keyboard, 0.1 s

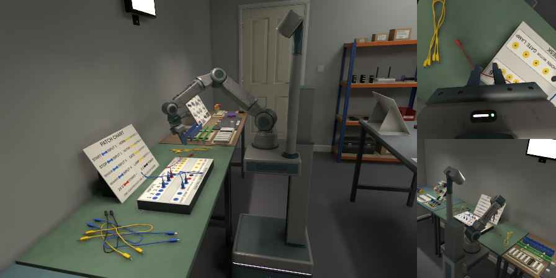R -167 493 1403, 28 95 15, 49 0 -87, 27. Base. Camera 639, -1 32 95, 100 5 0

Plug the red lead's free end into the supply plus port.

> d2 f3 w20 i3 q4 l4
